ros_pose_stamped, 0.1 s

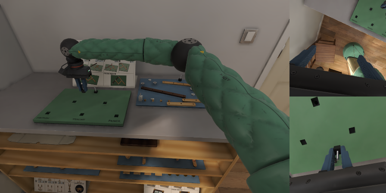R 803 252 87, -1 0 -100, 18 98 0, 17. L 548 543 485, 0 0 -100, 0 -100 0, 110. Base. Head -6 34. Camera 150 -4 466, 82 -10 -57, -11 -99 1
right_pose: {position: {x: 0.8027, y: 0.2517, z: 0.0874}, orientation: {x: -0.089, y: -0.996, z: 0.001, w: 0.003}}
right_gripper: {position: 0.0168}
left_pose: {position: {x: 0.5482, y: 0.5428, z: 0.4848}, orientation: {x: 1.000, y: 0.000, z: -0.001, w: 0.000}}
left_gripper: {position: 0.1100}
base: {forward: 0.0000, left: 0.0000, turn_left: 0.000}
head: {pan: -0.113, tilt: 0.595}

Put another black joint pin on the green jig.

right_pose: {position: {x: 0.7911, y: 0.2950, z: 0.0796}, orientation: {x: -0.084, y: -0.996, z: 0.002, w: -0.001}}
right_gripper: {position: 0.0000}
left_pose: {position: {x: 0.5480, y: 0.5434, z: 0.4846}, orientation: {x: 1.000, y: 0.000, z: -0.001, w: 0.001}}
base: {forward: 0.0000, left: 0.0001, turn_left: 0.000}
